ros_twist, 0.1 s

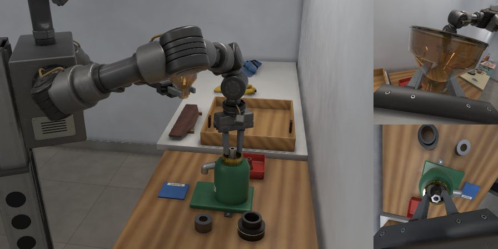R 558 -304 969, 0 0 -100, -100 -3 0, 33. L 505 23 1050, 34 -94 0, -94 -34 0, 50. Base. Camera 134 -1313 1553, 24 88 -42, 96 -28 -2

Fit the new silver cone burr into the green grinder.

right_twist: {linear: {x: 0.004, y: 0.000, z: 0.047}, angular: {x: 0.00, y: 0.00, z: 0.00}}
right_gripper: {position: 0.033}
left_twist: {linear: {x: 0.000, y: 0.000, z: 0.000}, angular: {x: 0.00, y: 0.00, z: 0.00}}
left_gripper: {position: 0.040}
cmd_vel: {linear: {x: 0.000, y: 0.000}, angular: {z: 0.00}}
